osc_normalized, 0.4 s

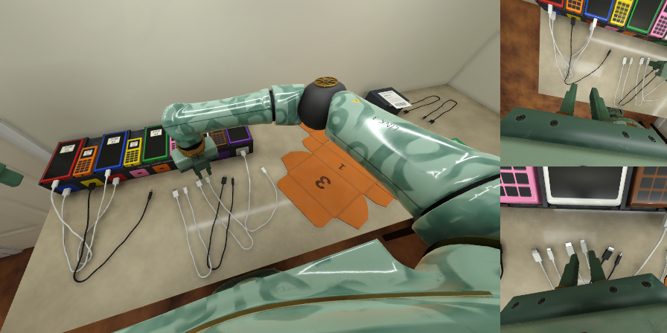R 486 43 814, -1 -1 -100, 24 -97 0, 20. L 411 330 1035, 1 0 -100, 0 -100 0, 25. Base. Camera 175 -20 1267, 54 -16 -83, -28 -96 0

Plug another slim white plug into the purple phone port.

[-0.021, -0.009, -0.187, 0.008, -0.014, 0.015, 0.64, 0.000, 0.000, 0.000, 0.000, 0.000, 0.000, 0.55, 0.000, 0.000, 0.000]
